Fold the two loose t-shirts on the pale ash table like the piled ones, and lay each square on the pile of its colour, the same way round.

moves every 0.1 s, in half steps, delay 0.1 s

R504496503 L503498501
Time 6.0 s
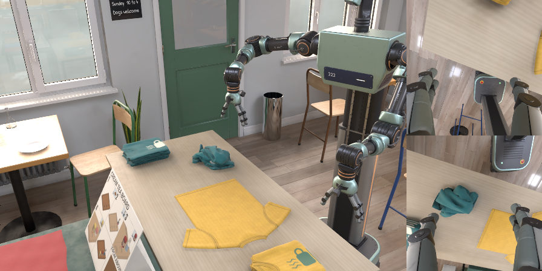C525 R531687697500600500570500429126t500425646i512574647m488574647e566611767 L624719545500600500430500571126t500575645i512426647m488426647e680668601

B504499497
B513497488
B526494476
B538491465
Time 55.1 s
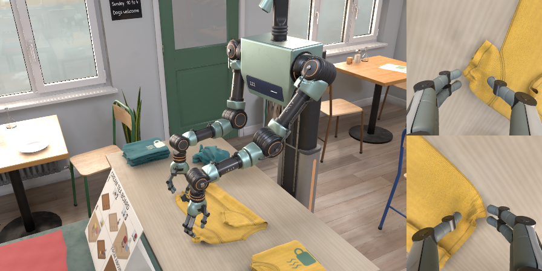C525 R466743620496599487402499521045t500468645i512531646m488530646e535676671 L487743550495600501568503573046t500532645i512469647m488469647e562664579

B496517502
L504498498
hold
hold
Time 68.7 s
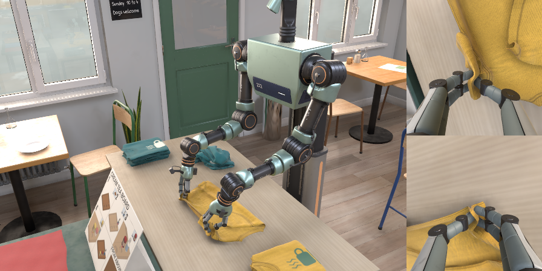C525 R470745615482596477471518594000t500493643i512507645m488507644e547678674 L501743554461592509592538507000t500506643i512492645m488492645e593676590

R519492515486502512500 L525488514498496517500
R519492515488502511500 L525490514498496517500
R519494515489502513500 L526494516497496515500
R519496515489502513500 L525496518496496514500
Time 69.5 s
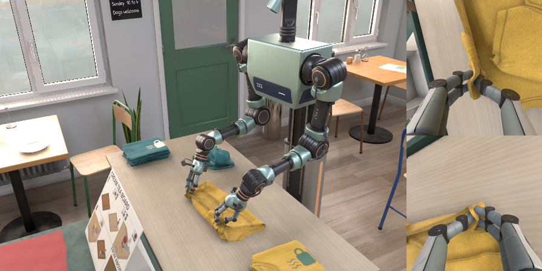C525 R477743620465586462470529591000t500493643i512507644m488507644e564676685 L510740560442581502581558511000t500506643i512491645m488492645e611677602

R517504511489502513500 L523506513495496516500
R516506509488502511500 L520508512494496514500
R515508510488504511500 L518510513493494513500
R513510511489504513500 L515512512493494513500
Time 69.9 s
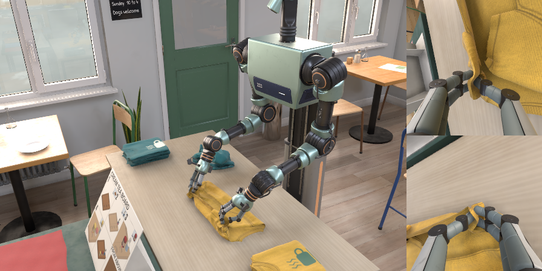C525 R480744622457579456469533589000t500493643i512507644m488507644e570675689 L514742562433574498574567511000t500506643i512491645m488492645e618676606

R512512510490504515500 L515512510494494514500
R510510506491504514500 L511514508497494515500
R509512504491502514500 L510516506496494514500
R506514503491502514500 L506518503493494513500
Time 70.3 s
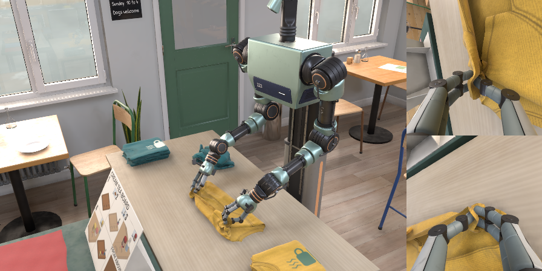C525 R482746624449571452469536588000t500493643i512507644m488507644e574673692 L517744564426567492566574512000t500506643i512491645m488492645e622675609

R504510503494502510500 L504514503494496510500
R503504501497502506500 L503506501
hold
hold
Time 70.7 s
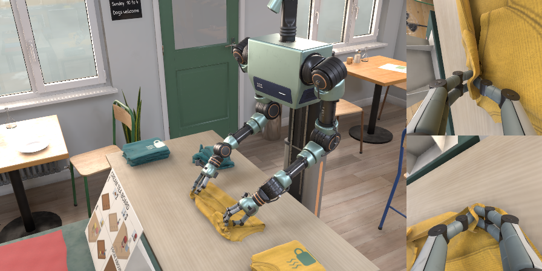C525 R483748624444566450467538587000t500493643i512507644m488506644e575673692 L517747564423563488562578511000t500506643i512491645m488492645e622674609

hold
hold
hold
hold
hold
hold
L500500500
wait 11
L500498500
hold
hold
hold
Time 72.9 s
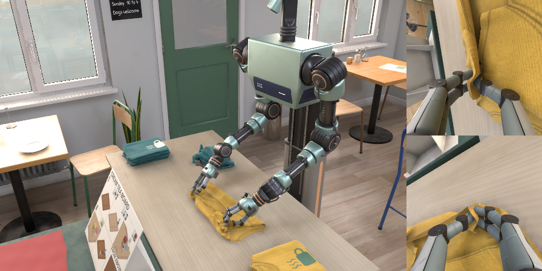C525 R483748624444566450467537587000t500493643i512507644m488506644e575673692 L517747564423563488562578511000t500506643i512491645m488492645e622674609

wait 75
R505500504
R508500507499500498500
R510498511
R513498511497500499500
R514498513497500499500
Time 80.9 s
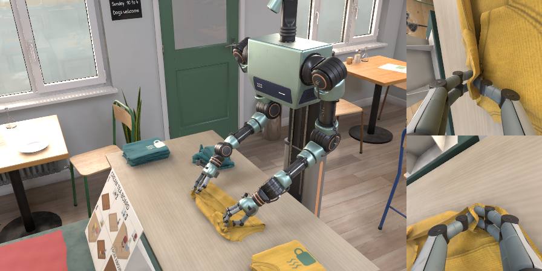C525 R484748625444566450468538587000t500493643i512507644m488506644e576672694 L517747564423563488562578511000t500506643i512491645m488492645e622674609

R513498511497500499500
R510498511497500499500
R509498509t500517491i500486494
R504496507499500498500t500509495i500494497m500494497
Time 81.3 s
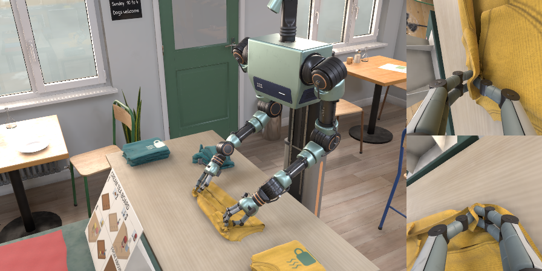C525 R487748627445566449468540586000t500493643i512507644m488506644e578671696 L517747564423563488562578511000t500506643i512491645m488492645e622674609

R499496507t500493501i500507501m500508501
R497496506t500482502i500517502m500517502
R497496508t500480502i500519502m500519502
R499494507t500483502m500517502
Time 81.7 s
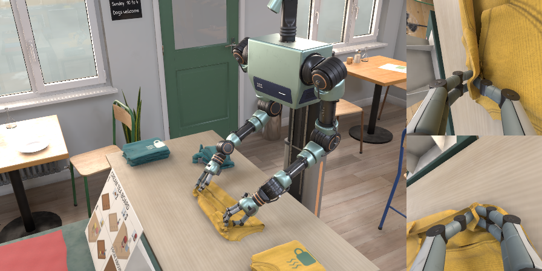C525 R487747629445566448468541586008t500487644i512512645m488512645e577671697 L517747564423563488562578511000t500506643i512491645m488492645e622674609

R498494505t500494501i500506500m500513501
R497496506i500501500m500510501
R497496506t500502500
R497496508t500503499i500498500m500499500
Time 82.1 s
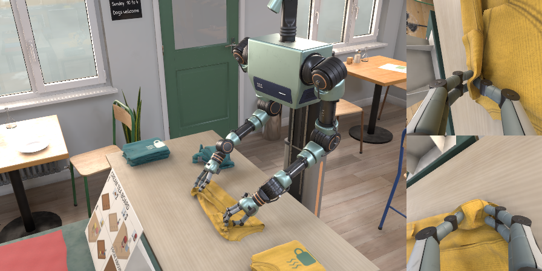C525 R486746630445566448468541586037t500473646i512525646m488529647e577671699 L517747564423563488562578511000t500506643i512491645m488492645e622674609

R499494507t500506498i500496499m500493499
R503494510501500497500t500506498i500496499m500491499
R507492510503500494500t500504499m500494499
R511490512507500492500t500499500i500499500m500498500
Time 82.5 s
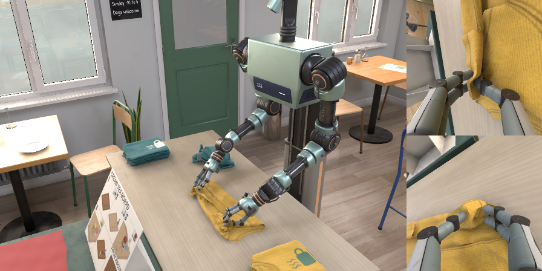C525 R486745632446567449469541586027t500478644i512522646m488523646e577671701 L517747564423563488562578511000t500506643i512491645m488492645e622674609

R512488514508500489500t500495501i500504500m500503500
R513484516508500489500t500492502i500506501m500506501
R513482516509500486500i500506501
R511480512511500483500
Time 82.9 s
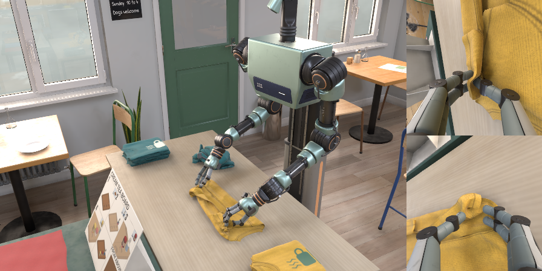C525 R489743635452574453472538588035t500473645i512525646m488525646e579669702 L517747564423563488562578511000t500506643i512491645m488492645e622674609

R507476510514500479500
R504472507515500476500
R502472504515500476500
R501470502516500478500
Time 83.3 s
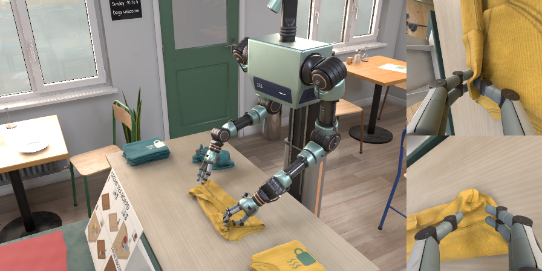C525 R490738637464584460477534591039t500471646i512528647m488528647e576671701 L517747564423563488562578511000t500506643i512491645m488492645e622674609

R501472502514500479500
R500476500511500483500
R500482500510500485500
R502488499506500490500
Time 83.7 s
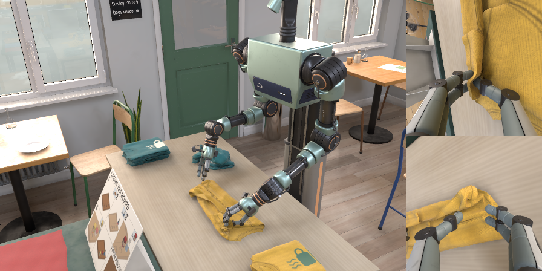C525 R491733637476592468481528594039t500471646i512528647m488528647e571674698 L517747564423563488562578511000t500506643i512491645m488492645e622674609

hold
hold
hold
R496500497503486501500t500503500i500499500m500498500
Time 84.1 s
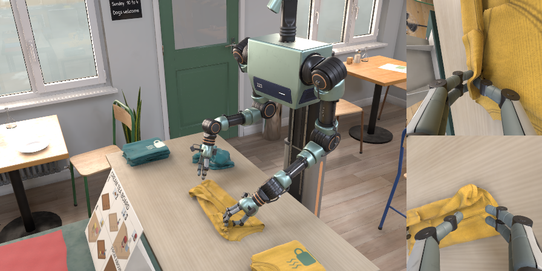C525 R491732637479593470482527595039t500471646i512528647m488528647e570674697 L517747564423563488562578511000t500506643i512491645m488492645e622674609

R493500495505472502500t500509498i500494499m500493499
R489500492507464501500t500503499i500498500m500498500
R489502492507464501500t500510497i500492498m500493498
R489502492507464501500t500498500i500499500m500500501
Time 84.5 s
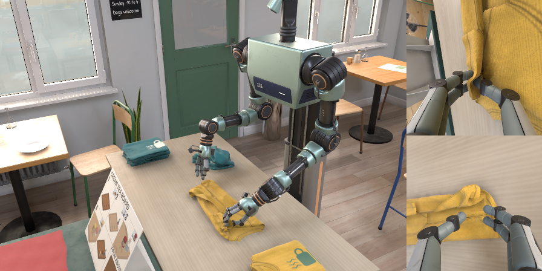C525 R489733636485594470461522589029t500477644i512524646m488523646e564676697 L517747564423563488562578511000t500506643i512491645m488492645e622674609

R492500493507464501500t500498501m500501500
R492500493507464501500i500502501m500502501
R492500493507464501500
R492500493507464501500
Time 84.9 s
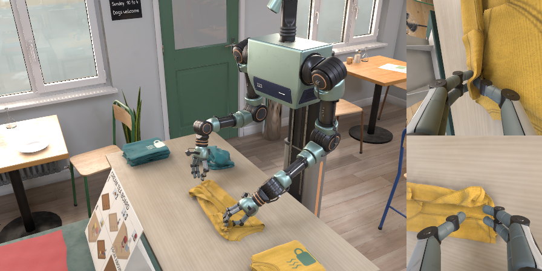C525 R487733635492596472439518578031t500475645i512523646m488524647e558677695 L517747564423563488562578511000t500506643i512491645m488492645e622674609

R491500491507464501500
R491502491506464499500
R492500493506464499500
R492500493507464501500
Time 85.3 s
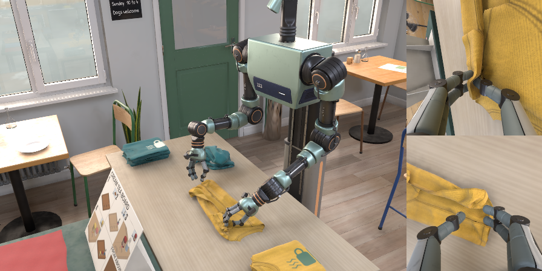C525 R485734633499597476421515560031t500475645i512523646m488524647e552678691 L517747564423563488562578511000t500506643i512491645m488492645e622674609

R492500493507464501500
R492500493507466501500
R492500493507466501500
R493500490507464501500
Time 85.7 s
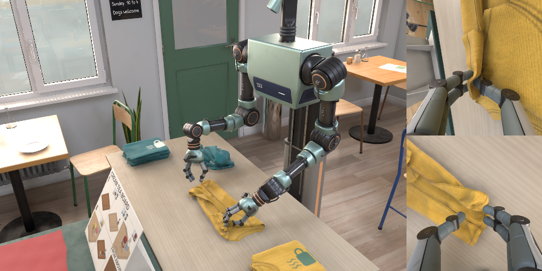C525 R483734631504598481408512539031t500475645i512523646m488524647e547679686 L517747564423563488562578511000t500506643i512491645m488492645e622674609

R493500490507464501500
R491500491507464501500
R492500493507464501500
R492500493507464501500
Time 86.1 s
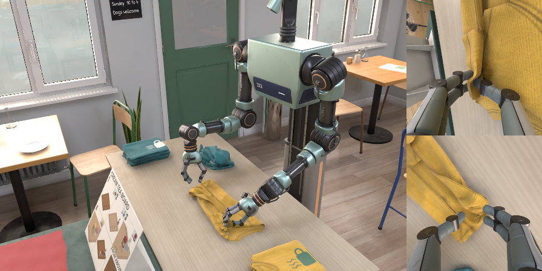C525 R481735630508599487402510517031t500475645i512523646m488524647e544678681 L517747564423563488562578511000t500506643i512491645m488492645e622674609

R494500492507466501500
R494500492507466501500
R494502492507464501500
R492500493507464501500
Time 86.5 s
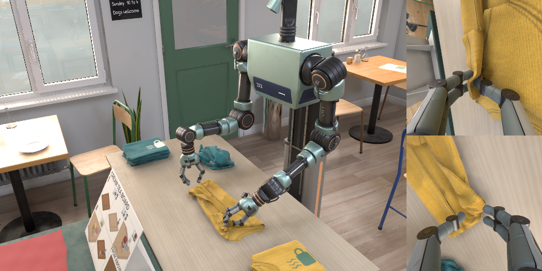C525 R479735628510599496401510489031t500475645i512523646m488524647e540678675 L517747564423563488562578511000t500506643i512491645m488492645e622674609

R491500491507464501500
R491500491507464501500
R494502492507468501500
R495512496505480502500
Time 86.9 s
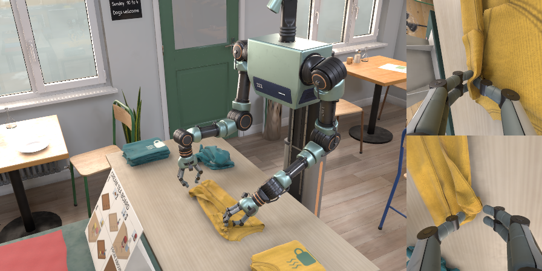C525 R477736626510599503407511465031t500475645i512523646m488524647e537676669 L517747564423563488562578511000t500506643i512491645m488492645e622674609

R496522497501492502500
R497526499
R498524501
R501520502
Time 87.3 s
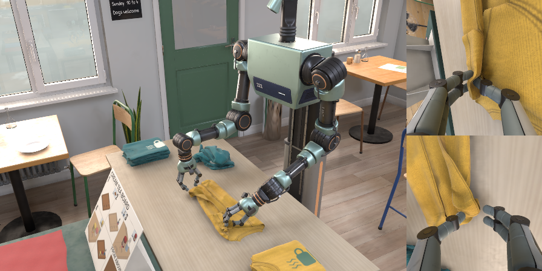C525 R476741626509599504408510462031t500475645i512523646m488524647e536676668 L517747564423563488562578511000t500506643i512491645m488492645e622674609

R503518501
R503516501
R501512502
hold
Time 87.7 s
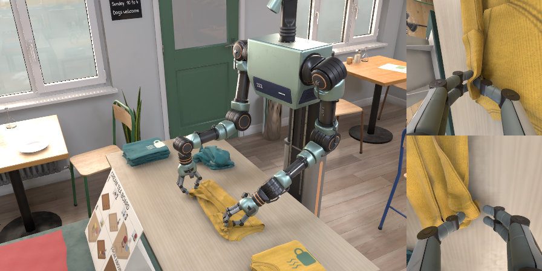C525 R476745626510599504408510462031t500475645i512523646m488524647e536676669 L517747564423563488562578511000t500506643i512491645m488492645e622674609

hold
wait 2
R505498497
R505496493m500499500
Rt500504499i500497499m500497499
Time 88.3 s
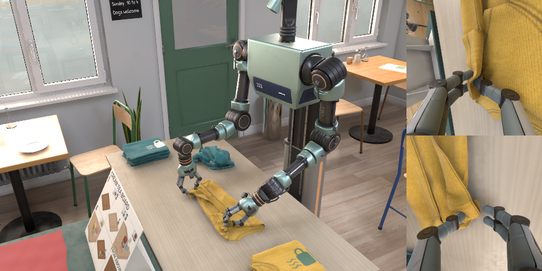C525 R477745626509599504408510462031t500475645i512523646m488524647e536676668 L517747564423563488562578511000t500506643i512491645m488492645e622674609

R502496499t500501500i500500501m500499500
Rt500504499i500497499m500497499
Rt500502500i500498500m500498500
R503498501t500505499i500496499m500496499
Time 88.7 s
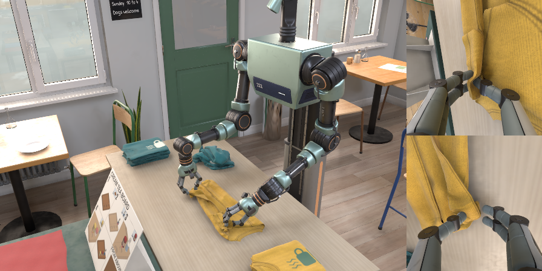C525 R477744625509599504408510462026t500478645i512521646m488521646e536676668 L517747564423563488562578511000t500506643i512491645m488492645e622674609

Rt500500501i500499501m500499501
R503498501t500504499i500497499m500497499
Rt500500501i500498501m500499501
Rt500504499i500497499m500497499
Rt500499501i500499501m500499501
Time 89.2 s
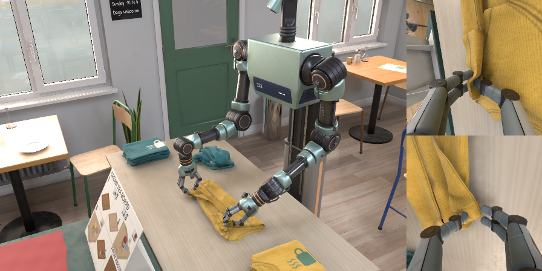C525 R477744625509599504408510462020t500481645i512518646m488518646e536676668 L517747564423563488562578511000t500506643i512491645m488492645e622674609

Rt500504499i500497499m500497499
Rt500501501i500498501m500498501
R503498501t500503499i500498499m500498499
Rt500501501i500498501m500498501
Rt500503499i500497499m500497499
R503496501t500509497i500493498m500494498
Rt500502500i500498500m500498500
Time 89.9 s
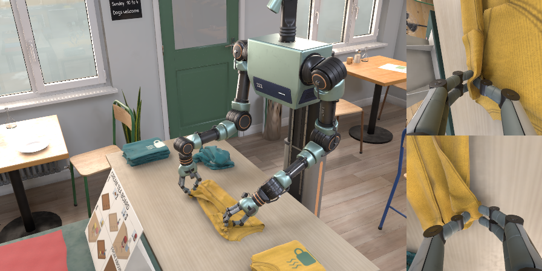C525 R477744625509599504408510462012t500485645i512514646m488514646e536676668 L517747564423563488562578511000t500506643i512491645m488492645e622674609

Rt500505498i500496499m500496499
Rt500495502i500503501m500502501
Rt500498501i500501501m500501501
R501498502t500501500i500499500m500499500
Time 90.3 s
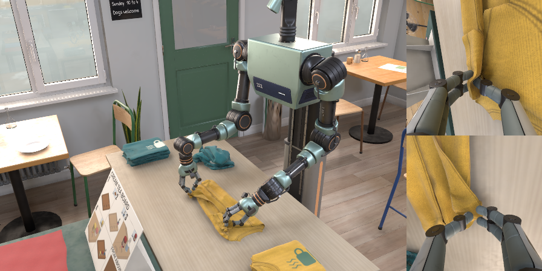C525 R477744625509599504408510462006t500488644i512512646m488512645e537676668 L517747564423563488562578511000t500506643i512491645m488492645e622674609

Rt500499500i500501500m500501500
R504498503t500507497i500494498m500495498
Rt500500502i500498501m500498501
Rt500503499i500497499m500497499
R500498500t500510496i500492497m500492497
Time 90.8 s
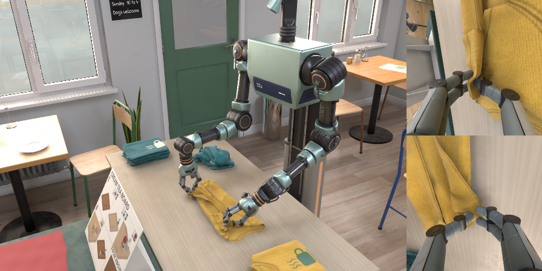C525 R477744626509599504408510462002t500490644i512509646m488510646e537676668 L517747564423563488562578511000t500506643i512491645m488492645e622674609

Rt500515493i500488495m500488495
Rt500517491i500486494m500486494
Rt500514493i500488495m500488495
R504498503t500514493i500488495m500488495
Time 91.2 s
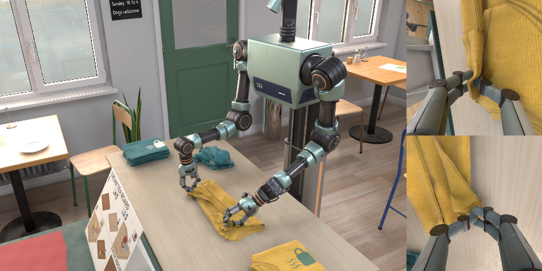C525 R477744626509599504408510462000t500498641i512503643m488503643e537676668 L517747564423563488562578511000t500506643i512491645m488492645e622674609

R504500503t500513493
R505502502t500496504i500501503m500501503
R505502502t500497504i500500503
Ri500499502m500499502
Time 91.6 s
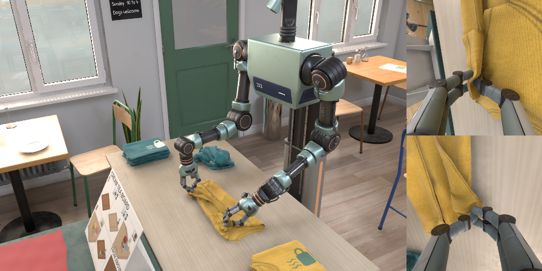C525 R478745626509599504408510462000t500497643i512504646m488504645e537676668 L517747564423563488562578511000t500506643i512491645m488492645e622674609

Rt500502501i500496500m500496500
Rt500502499m500498499
Rt500511494i500489495m500491495
Rt500520488i500483490m500484491
Rt500523486i500480489m500481490
Rt500521487
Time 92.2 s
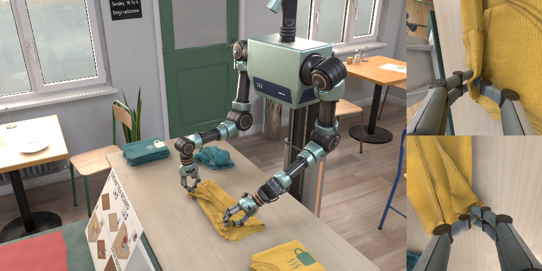C525 R478745626509599504408510462000t500499644i512501646m488502646e537676668 L517747564423563488562578511000t500506643i512491645m488492645e622674609

Ri500482490m500483491
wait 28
R500496500503500496500t500518489i500484491m500484492
R497496499505500493500t500507494i500495495m500495496
R497494499505500488500t500487501i500512500m500513500
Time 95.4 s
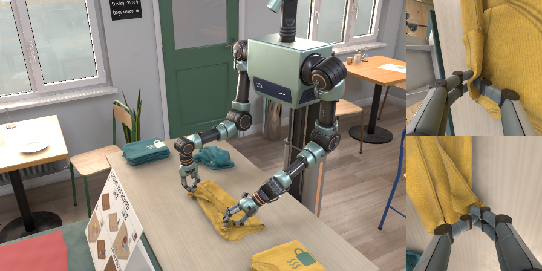C525 R478744626512599506408513462000t500499644i512501646m488502646e535676667 L517747564423563488562578511000t500506643i512491645m488492645e622674609

R497494499504500486500t500479502i500519501m500523501
R495494498506500486500i500524501
R495494498506500486500t500481502m500517501
R496492497508500485500
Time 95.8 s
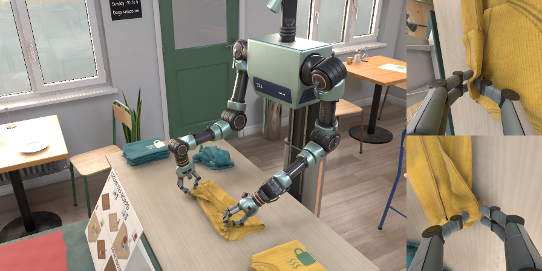C525 R477744625522597510410524463027t500478646i512523646m488523647e528674665 L517747564423563488562578511000t500506643i512491645m488492645e622674609

R495492498508500485500
R495492498508500485500
R496492500508500485500
R496492500506500486500
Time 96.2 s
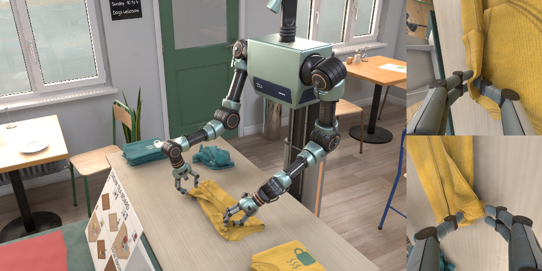C525 R476742625533593515414536465038t500472646i512527646m488527646e520670661 L517747564423563488562578511000t500506643i512491645m488492645e622674609

R497494499507500487500
R497494499505500488500
R499494498504500491500
R500494500
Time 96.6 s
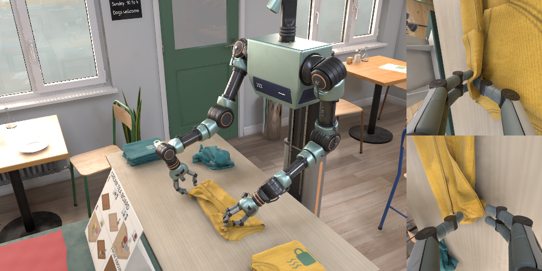C525 R475741625541589519417545466038t500472646i512527646m488527646e513667658 L517747564423563488562578511000t500506643i512491645m488492645e622674609

hold
hold
hold
hold
R504502498499496498500
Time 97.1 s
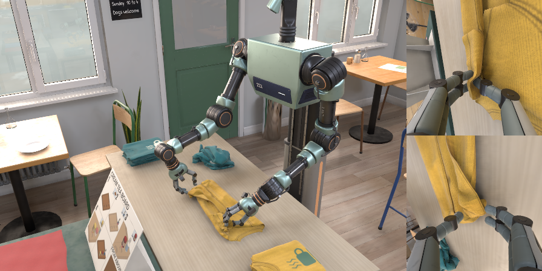C525 R475741625541589519417545466038t500472646i512527646m488527646e513666658 L517747564423563488562578511000t500506643i512491645m488492645e622674609

R504506495498494496500
R505508493498492496500
R507510492496492497500
R509510491495492496500
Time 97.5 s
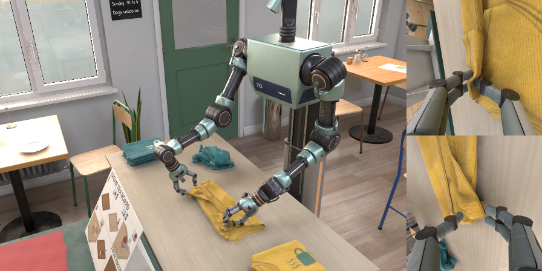C525 R476742624542588520420547462038t500472646i512527646m488527646e512665656 L517747564423563488562578511000t500506643i512491645m488492645e622674609

R509508491497492495500
R507506492498492496500
R506506494496494497500t500503499i500497500m500497500
R506504499497496499500t500505499
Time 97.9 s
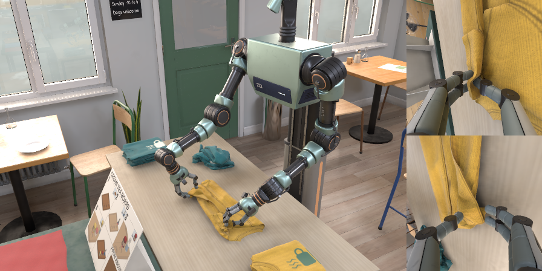C525 R477745622544587521424548457038t500472646i512527646m488527646e510663654 L517747564423563488562578511000t500506643i512491645m488492645e622674609

R506502503t500504500
R508502503t500504499i500498499m500497499
R508500503t500510497i500492498m500492498
R508500503t500503500i500496500m500496500
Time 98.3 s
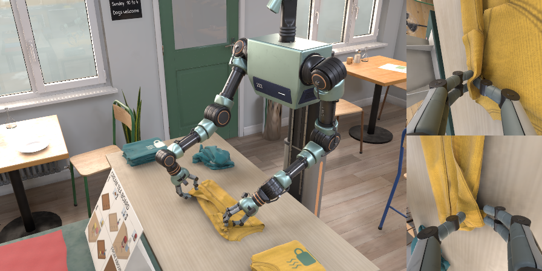C525 R478745622544588520425548455030t500477645i512524646m488524646e511664655 L517747564423563488562578511000t500506643i512491645m488492645e622674609

R507498505t500502501m500497501
R507498505t500500502i500498502m500498502
R506496503t500503501i500497501m500497501
Rt500504500i500496500m500495500
